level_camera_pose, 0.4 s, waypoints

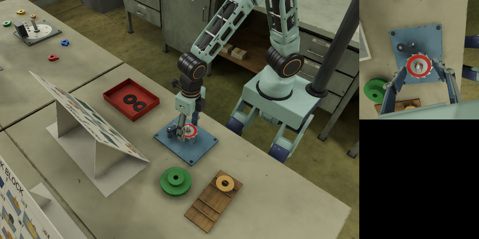R 35 763 648, -1 100 0, 57 1 82, 77. Base. Camera 835, 0 74 67, 100 0 0
R509691412499600500557501582077 B500500500

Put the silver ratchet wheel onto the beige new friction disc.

R509692412499600500557501582072
